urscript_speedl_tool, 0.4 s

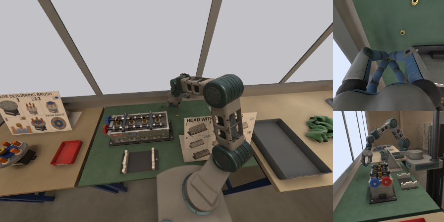R 49 614 611, -6 94 33, -77 17 -62, 10, tips 0 -16 155, 15 0 154, 0 14 154, -13 0 154. Base. Head -6 49. Camera 744, 0 75 66, 100 0 0

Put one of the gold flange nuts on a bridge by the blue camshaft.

speedl(in_tool([-0.058, 0.189, -0.107, -0.14, -0.01, -1.36]), a=5)
rq_move(255)
set_thumb([0.000, 0.000, 0.000])
set_index([0.000, 0.000, 0.000])
set_middle([0.000, 0.000, 0.000])
set_ring([0.000, 0.000, 0.000])
set_base([0.000, 0.000, 0.000])
set_head([0.00, 0.00])
